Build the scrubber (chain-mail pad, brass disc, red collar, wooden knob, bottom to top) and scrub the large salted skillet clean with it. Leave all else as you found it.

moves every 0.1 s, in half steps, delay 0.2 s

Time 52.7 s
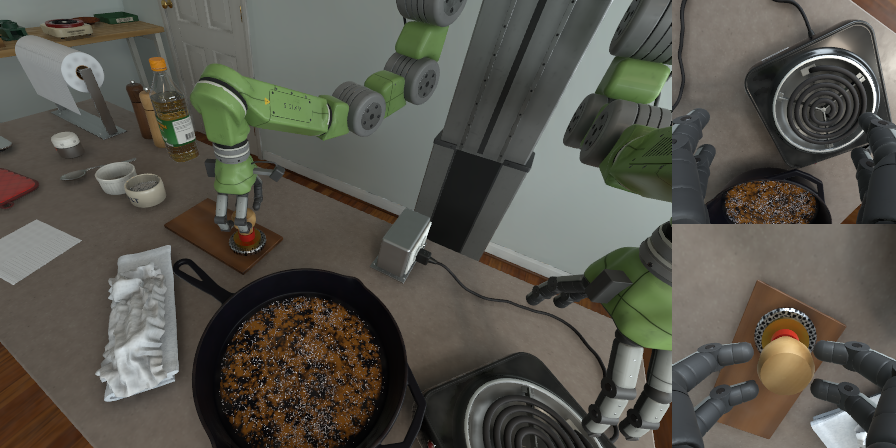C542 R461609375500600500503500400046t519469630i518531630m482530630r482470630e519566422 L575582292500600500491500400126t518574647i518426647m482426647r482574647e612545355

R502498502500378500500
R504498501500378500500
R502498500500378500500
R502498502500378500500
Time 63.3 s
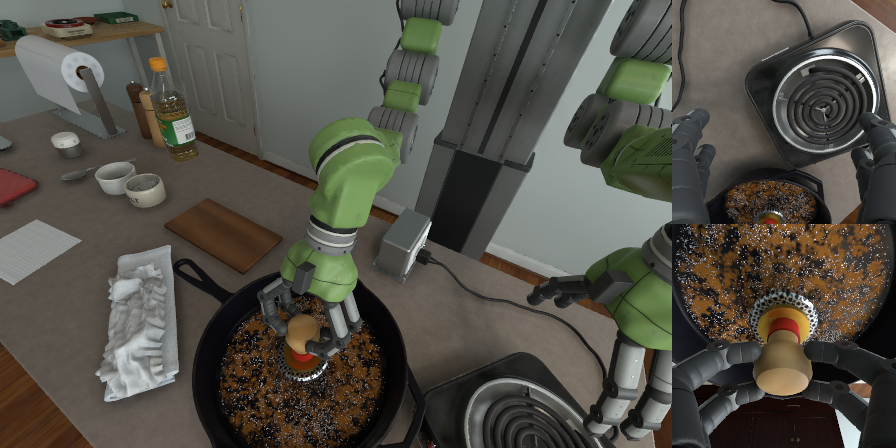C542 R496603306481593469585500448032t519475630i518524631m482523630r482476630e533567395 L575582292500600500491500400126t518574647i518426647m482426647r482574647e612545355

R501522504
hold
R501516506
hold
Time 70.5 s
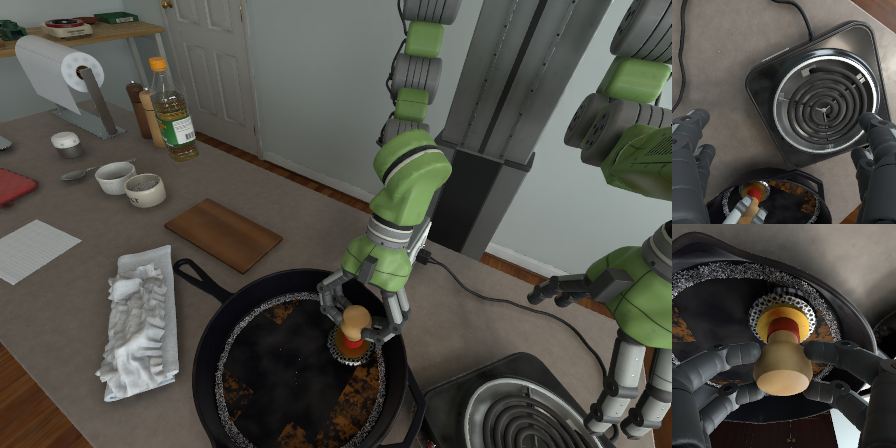C542 R515607314480592467585500448033t518475630i518523631m482523630r482476631e544577405 L576582292500600500491500400126t518574647i518426647m482426647r482574647e612545355

R503522505
hold
hold
R509522483
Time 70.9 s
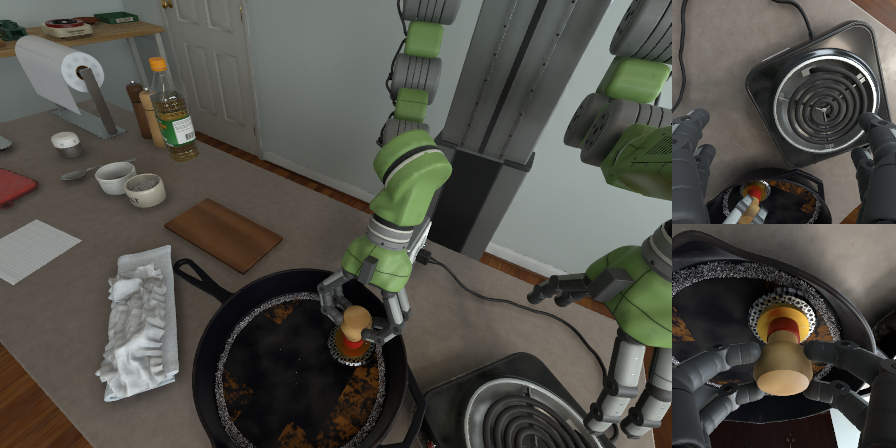C542 R515607314480592467585500448033t518475630i518523631m482523630r482476631e544577405 L576582293500600500491500400126t518574647i518426647m482426647r482574647e612545355

R512522457
R505522428
R491522407
R467522404
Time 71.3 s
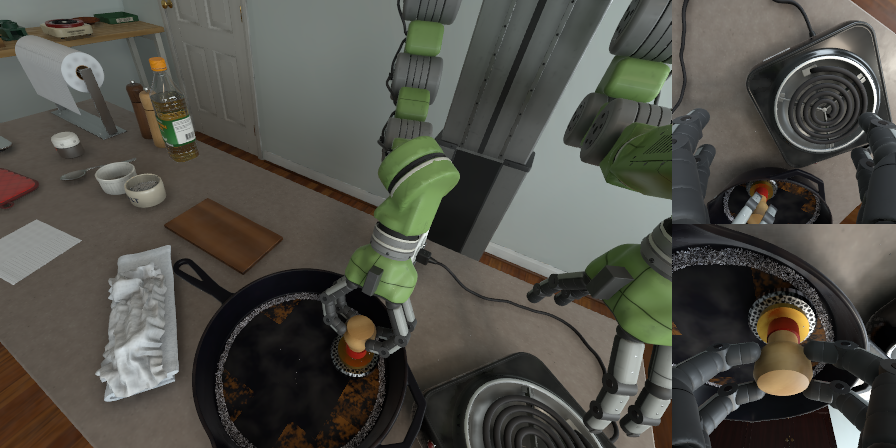C542 R517607308480592467585500448033t518475630i518523631m482523630r482476631e544575401 L576581293500600500491500400126t518574647i518426647m482426647r482574647e612545355

R442522416
R418522438
R401522463
R390522492
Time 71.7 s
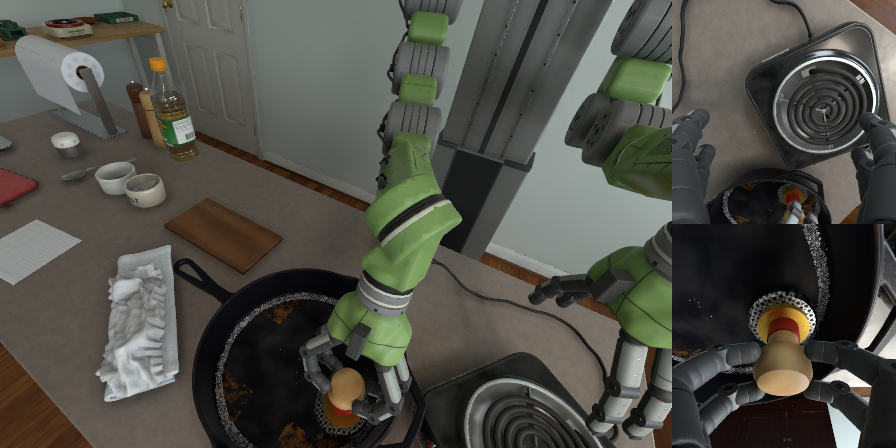C542 R509607288480593468585500448033t518475630i518524631m482523630r482476631e539561385 L576582292500600500491500400126t518574647i518426647m482426647r482574647e612545355

R388522520
R395522550
R407522572
R427522594
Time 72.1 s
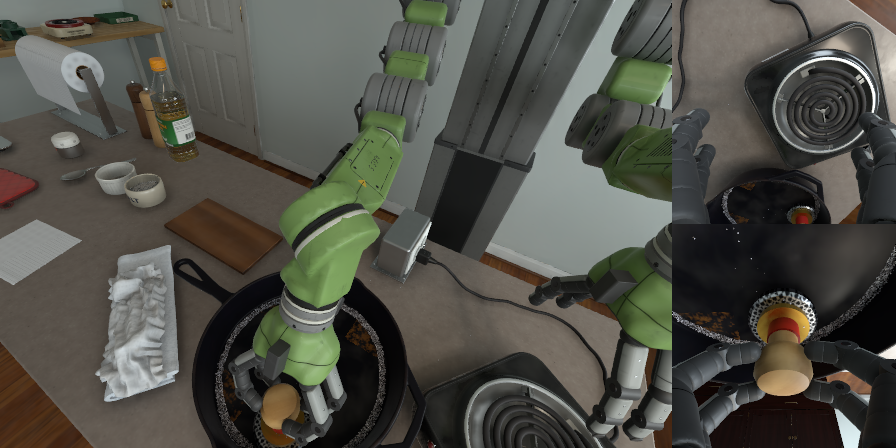C542 R488607286480592467586500448033t518475630i518524631m482523630r482476631e528547378 L576582292500600500491500400126t518574647i518426647m482426647r482574647e612545355

R451522609
R483522615
R511522616
R541522607
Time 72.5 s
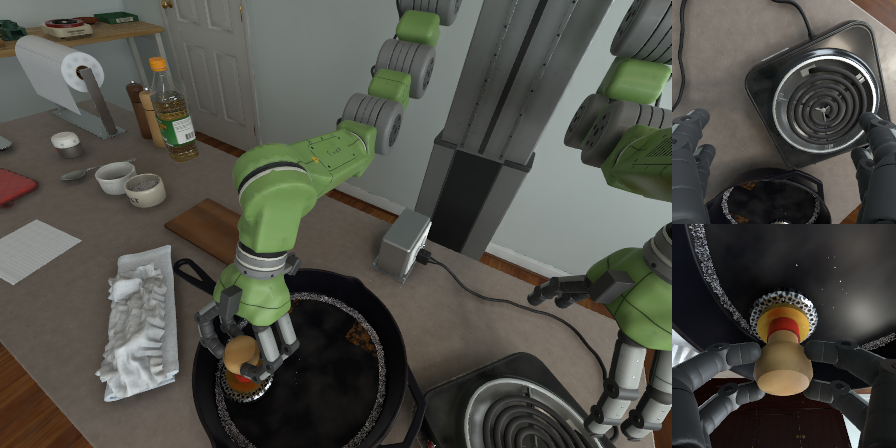C542 R474607304480592467586500448033t518475630i518524631m482523630r482476631e523560390 L576582292500600500491500400126t518574647i518426647m482426647r482574647e612545355

R564522593
R586522571
R601522547
R608522518
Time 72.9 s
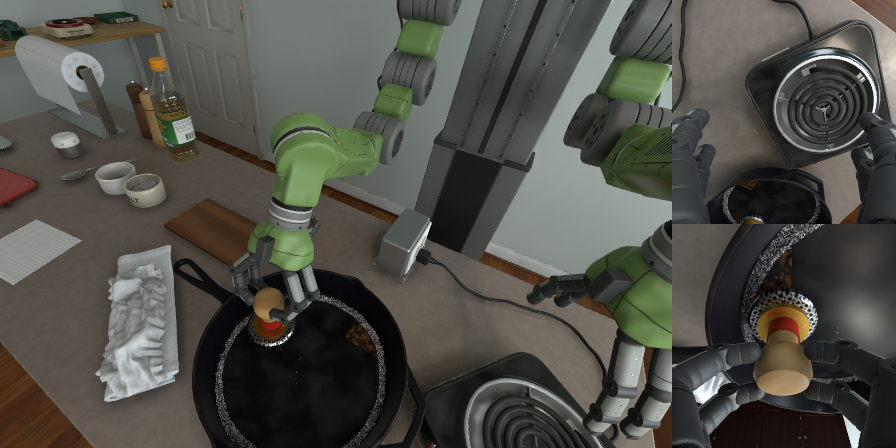C542 R483607323479592466585500448033t518475630i518523631m482523630r482476631e529575407 L575582292500600500491500400126t518574647i518426647m482426647r482574647e612545355

R609522492
R602522464
R591522440
R570522418
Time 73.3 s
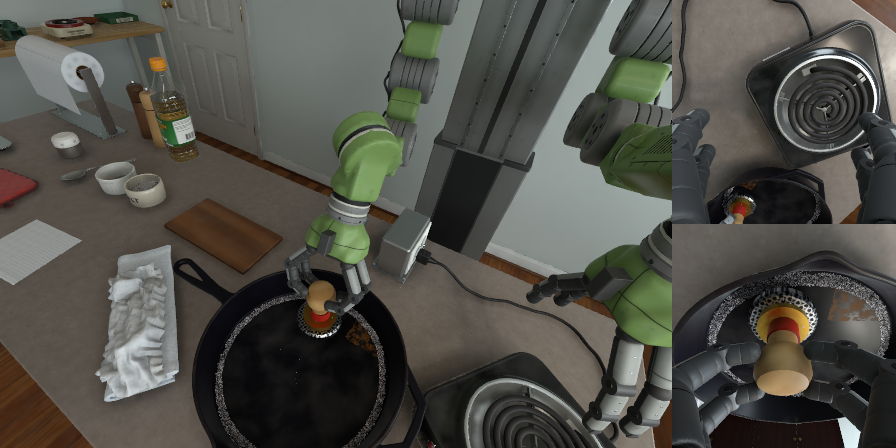C542 R504607325479592467585500448033t518475630i518523631m482523630r482476631e540580413 L575582293500600500491500400126t518574647i518426647m482426647r482574647e612545355

R546522405
R517522397
R489522398
R458522407
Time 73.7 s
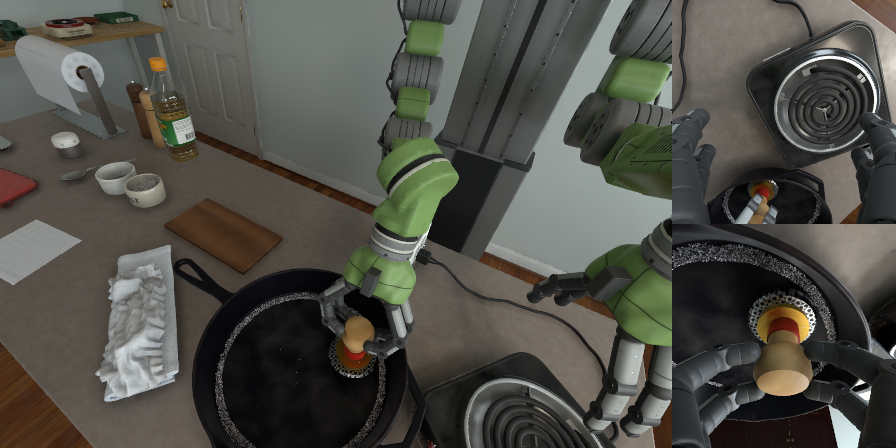C542 R516607307480592468585500448033t518475630i518523631m482523630r482476631e543574401 L576582293500600500491500400126t518574647i518426647m482426647r482574647e612545355

R433522422
R412522447
R398522471
R390522502
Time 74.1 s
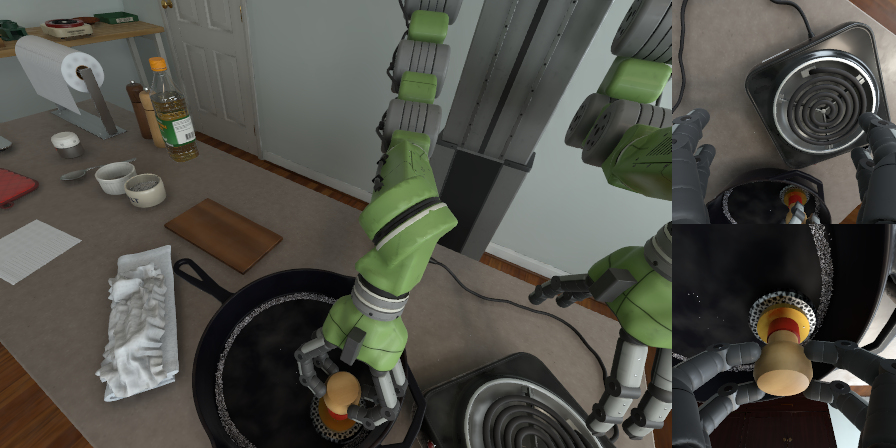C542 R507607287480593468585500448033t518475630i518524631m482523630r482476631e538559384 L576582292500600500491500400126t518574647i518426647m482426647r482574647e612545355

R389522530
R400522558
R414522579
R436522600
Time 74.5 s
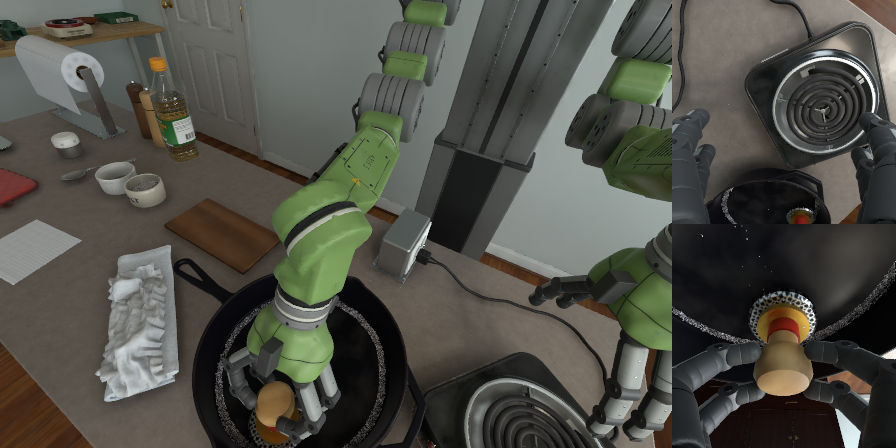C542 R488607285480592467586500448033t518475630i518524631m482523630r482476631e527547379 L576582292500600500491500400126t518574647i518426647m482426647r482574647e612545355

R461522613
R492522617
R522522612
R556522590
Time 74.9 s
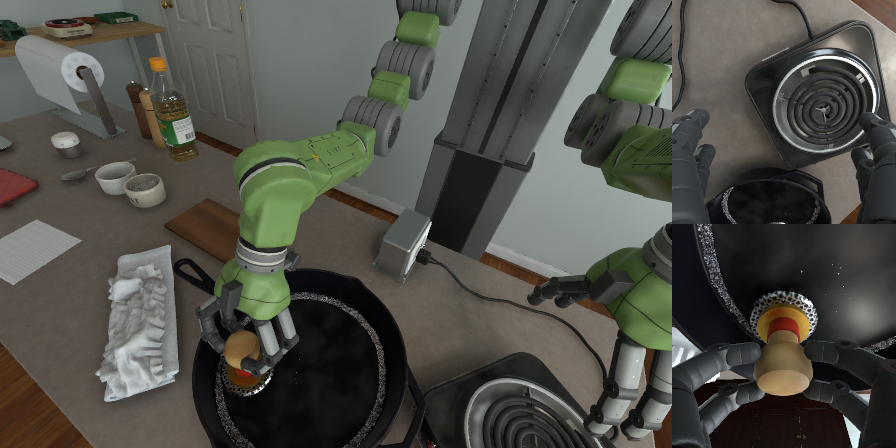C542 R474607306480592467586500448033t518475630i518524631m482523630r482476631e523561392 L576582292500600500491500400126t518574647i518426647m482426647r482574647e612545355

R586522563
R603522525
R603522491
R583522450
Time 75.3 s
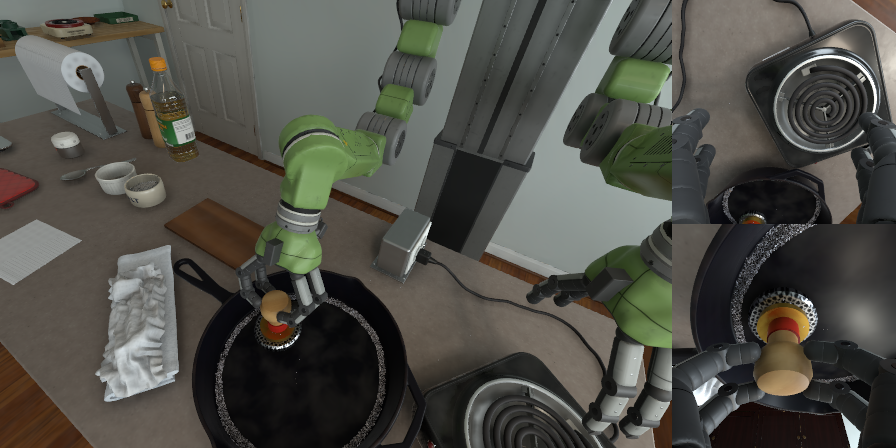C542 R487607321479592467585500448033t518475630i518523631m482523630r482476631e531575406 L575582293500600500491500400126t518574647i518426647m482426647r482574647e612545355

R555522425
R515522432
R486522455
R481522482
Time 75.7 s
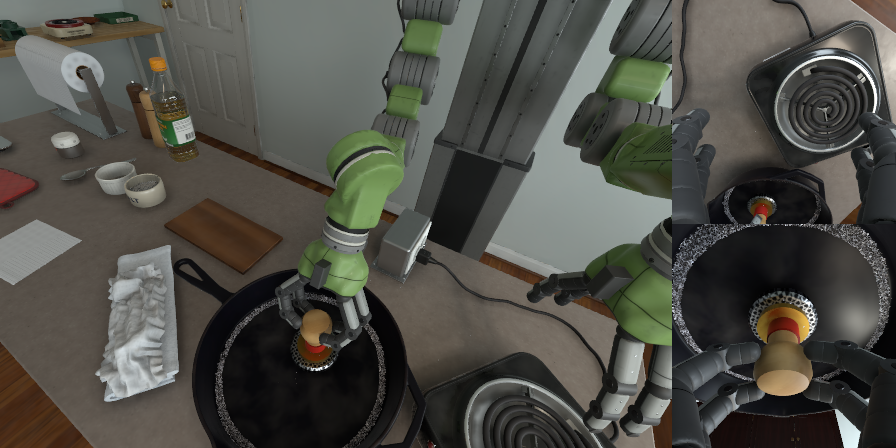C542 R501607310480592467585500448033t518475630i518523631m482523630r482476631e537574401 L576581293500600500491500400126t518574647i518426647m482426647r482574647e612545355

R488522500
hold
hold
R497522506
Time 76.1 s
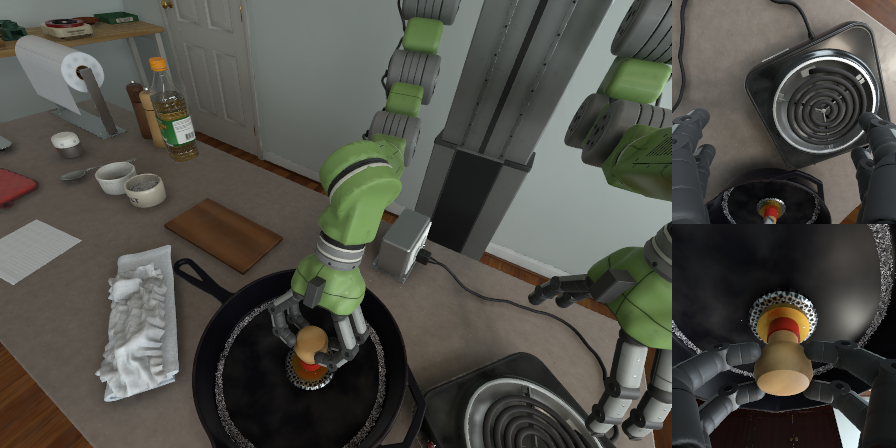C542 R499607305480592467586500448033t518475630i518524631m482523630r482476631e535570396 L576582292500600500491500400126t518574647i518426647m482426647r482574647e612545355

hold
R495520505
R495510505
R495498505
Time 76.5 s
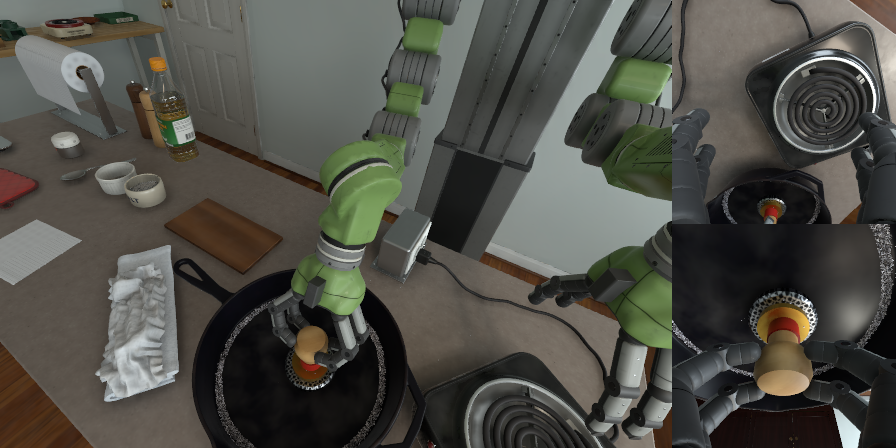C542 R499607305480592467586500448033t518475630i518524631m482523630r482476631e535570396 L576582292500600500491500400126t518574647i518426647m482426647r482574647e612545355

R495474505
R497446506t500520489i500470480m500471481
R498416510
R499406518
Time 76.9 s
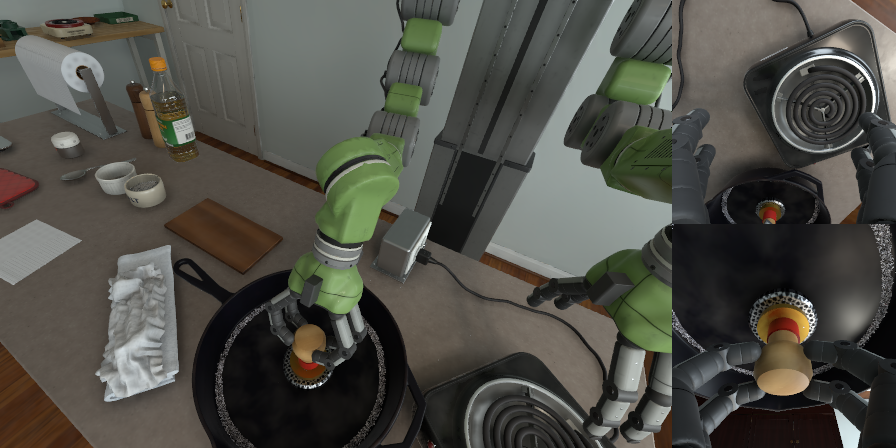C542 R498605305481593468585500448032t518475631i518523631m482523631r482476631e535569396 L575582292500600501491501400126t518574647i518426647m482426647r482574647e612545355

R487420536
R471444556
R457474579
R448490594
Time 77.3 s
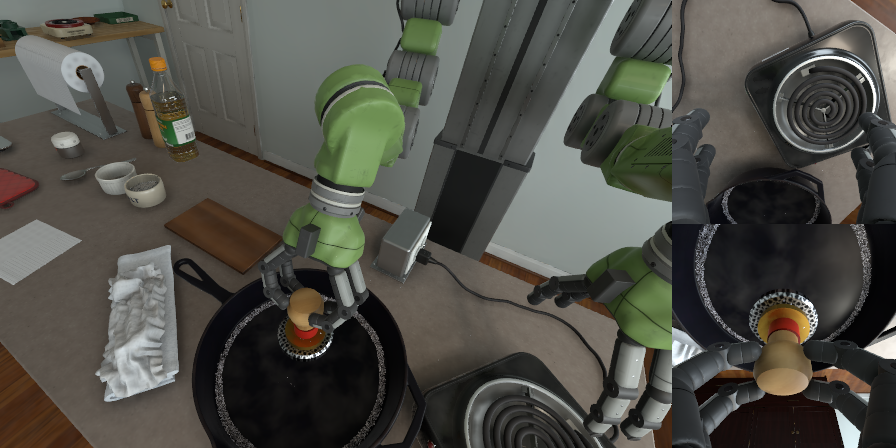C542 R496588310480593468585500448032t519475631i518523631m482523630r482476631e533564395 L576582292500600500491500400126t518574647i518426647m482426647r482574647e612545355

R444498601
R446498604
R448498604
R448498602
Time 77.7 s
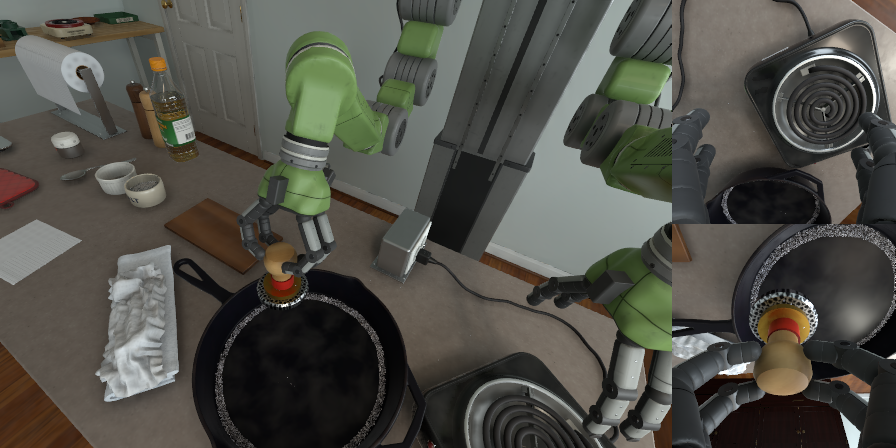C542 R485586329481593467586500448032t519475631i518523631m482523630r482476631e530568405 L575582292500600500491500400126t518574647i518426647m482426647r482574647e612545355

R446498602
R446500602
R446498602
R449500600
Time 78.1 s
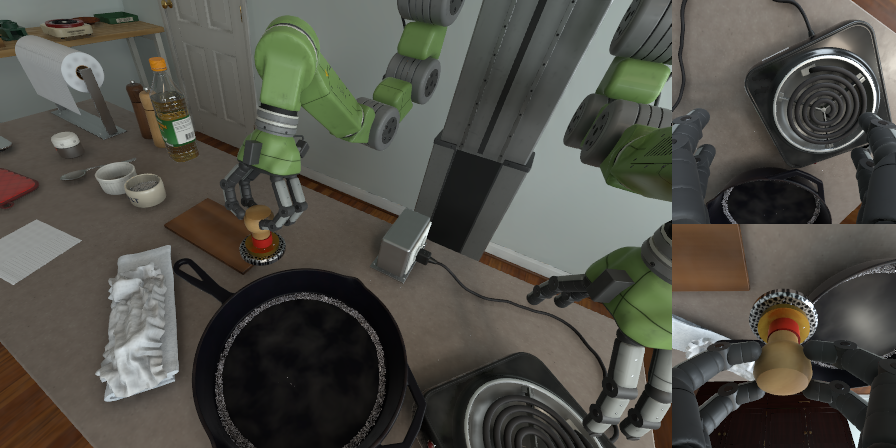C542 R474586350480592467586500448032t519475631i518523631m482523630r482476631e527572418 L575582292500600500491500400126t518574647i518426647m482426647r482574647e612545355

R457510588
R467524569
R477542547t500520488m500471483r500531481e509510528 Le498502498
R489560528
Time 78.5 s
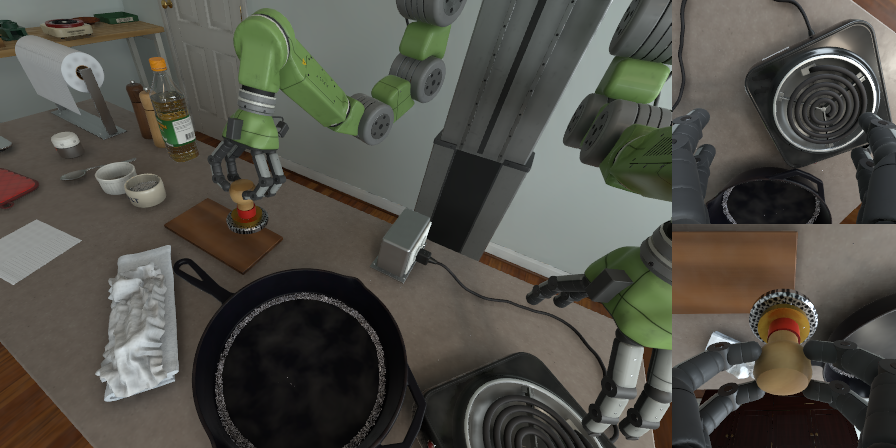C542 R464588369481593467586500448032t519475631i518523631m482523630r482476631e526574428 L575582292500600500491500400126t518574647i518426647m482426647r482574647e612545355

R497570514
R501570504
R502556502
R502538502
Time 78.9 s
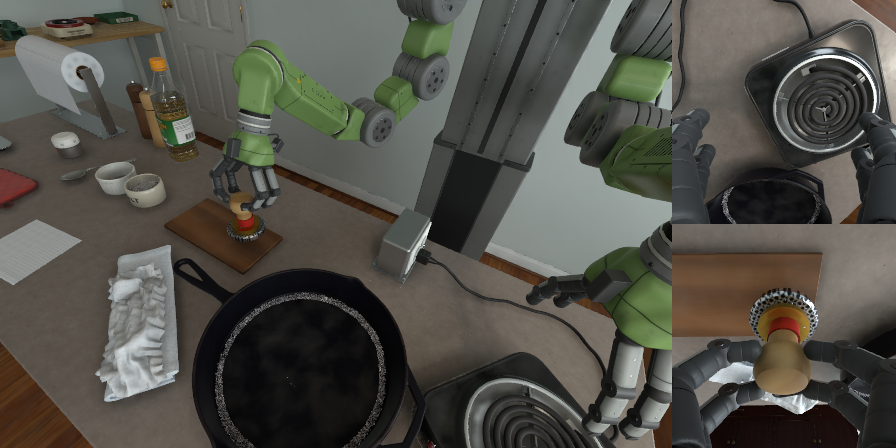C542 R461601374481593468586500448032t520476631i518523631m482522631r482476631e529578433 L575582292500600500491500400126t518574647i518426647m482426647r482574647e612545355

R502524502
R504518503
R504510503
hold
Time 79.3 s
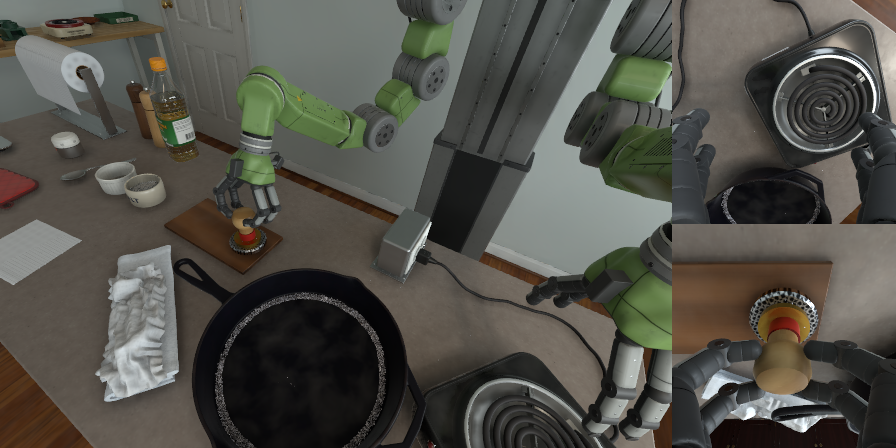C542 R461609374481593468585500448032t520476631i518523631m482522631r482476631e531582435 L575582292500600500491500400126t518574647i518426647m482426647r482574647e612545355

hold
hold
hold
R504504503t498517491i501473483m501475485r501527484
R504502503t499507497i500487495m500488495r500513495
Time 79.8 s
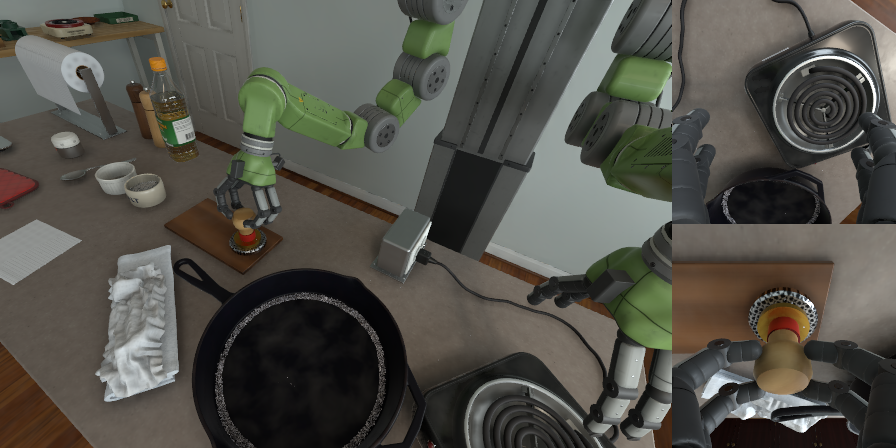C542 R461610374480593468586501448032t520476630i518524631m482522631r482476631e531582435 L575582292500600500491500400126t518574647i518426647m482426647r482574647e612545355

R502500502t501500500i500500501m500500501r500501500
R502500502t501499499i500501500m500501500r500499500
R502498502t500498500i500502500m500502500r500498500
R504496503t500497500i500503499m500503499r500497500
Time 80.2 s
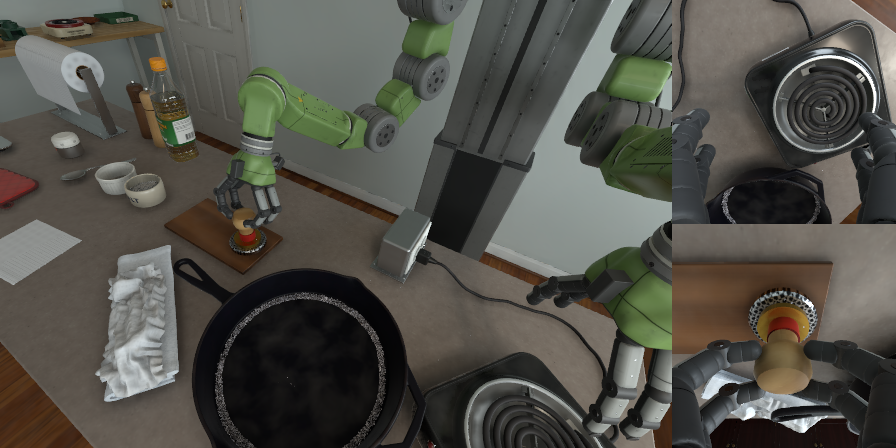C542 R461610374480593468585500448032t520476631i518524632m482523631r482476631e531582435 L575582292500600500491500400126t518574647i518426647m482426647r482574647e612545355

R505488507t500495500i500506500m500505500r500495500
R508474512t500498500i500503500m500503500r500497500
R509460516t499495502i500507500m500507500r500493500
R511448516t499492508i500510507m500511508r500490507
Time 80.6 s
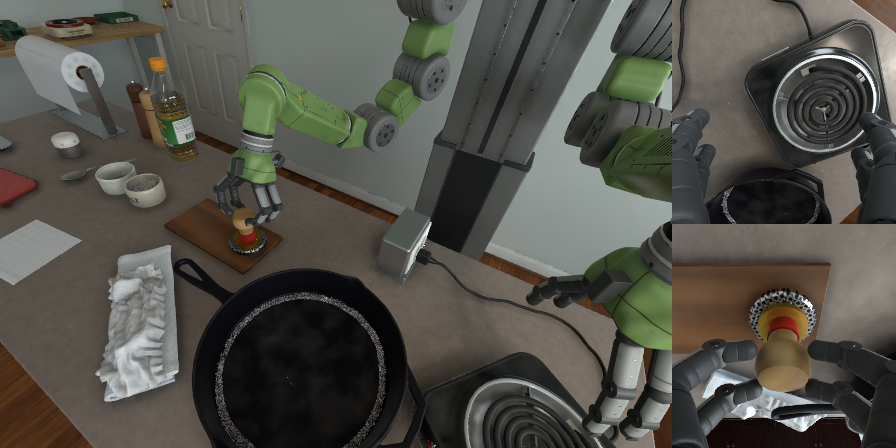C542 R461608375480593468585500448040t520471630i518528632m482527631r482472632e531582435 L575582292500600500491500400126t518574647i518426647m482426647r482574647e612545355

R513432519t499484516i500515515m500516516r500485515
R513418519i500512513
R513412519i500507508m500508508r500493508
R513416519t499496502m500502502
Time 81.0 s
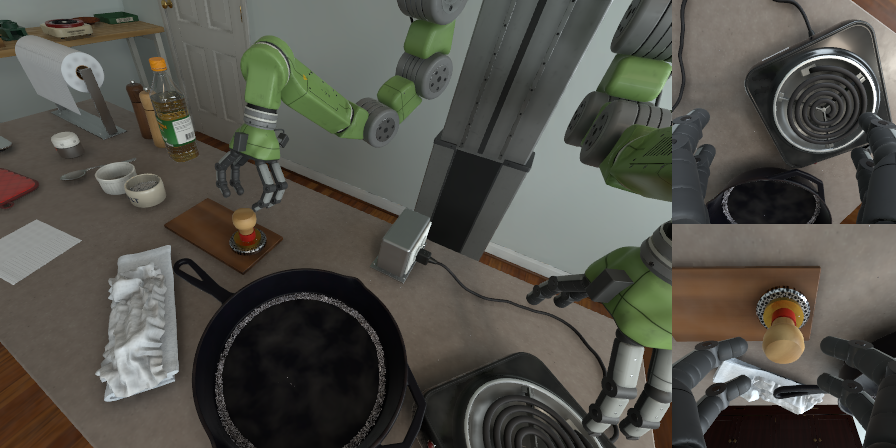C542 R463596379480593468585500448067t519459643i518541642m482541643r482458642e531579435 L575582292500600500491500400126t518574647i518426647m482426647r482574647e612545355

R510434514t499499500
R506456509t500500499
R503478505
hold
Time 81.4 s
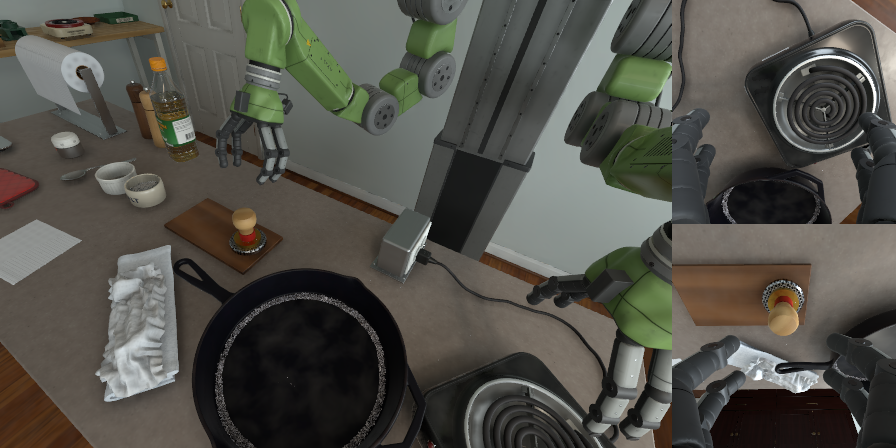C542 R465581382480593468585500448076t518454647i518546647m482545647r482454647e529571435 L575582292500600500491500400126t518574647i518426647m482426647r482574647e612545355

R502500502
hold
hold
hold
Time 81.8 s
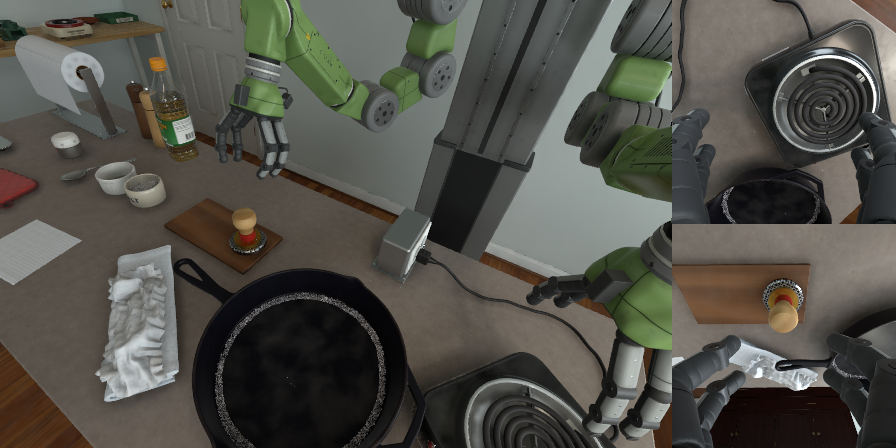C542 R465579382480593468585500448075t519455647i518545647m482545647r482454647e529569435 L575582292500600500491500400126t518574647i518426647m482426647r482574647e612545355

hold
hold
hold
hold
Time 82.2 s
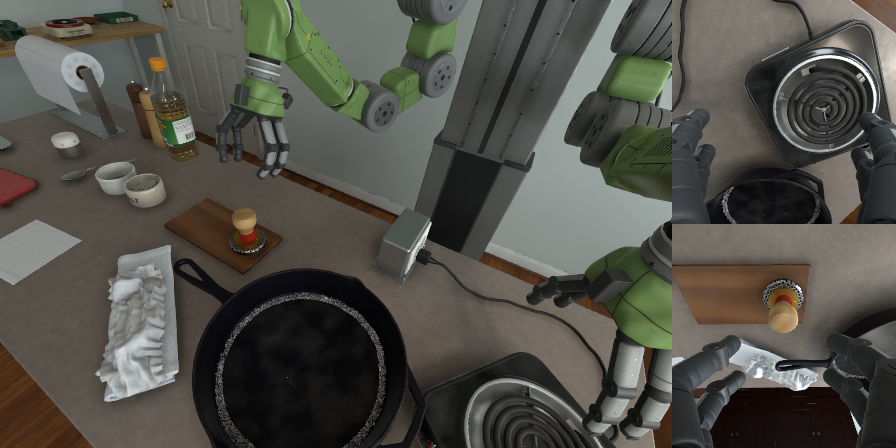C542 R466579382480593468585500448075t519455647i518545647m482545647r482454647e529569435 L575582292500600500491500400126t518574647i518426647m482426647r482574647e612545355

hold
hold
hold
hold
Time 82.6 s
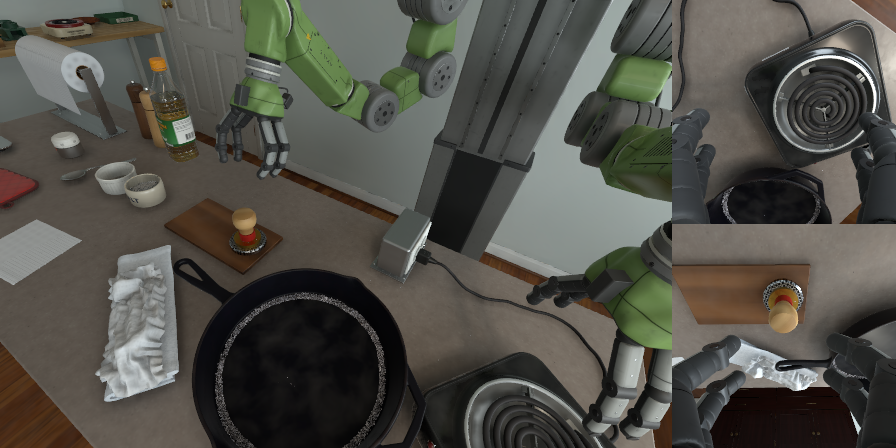C542 R466579382480593468585500448075t519455647i518545647m482545647r482454647e529569435 L575582292500600500491500400126t518574647i518426647m482426647r482574647e612545355

done
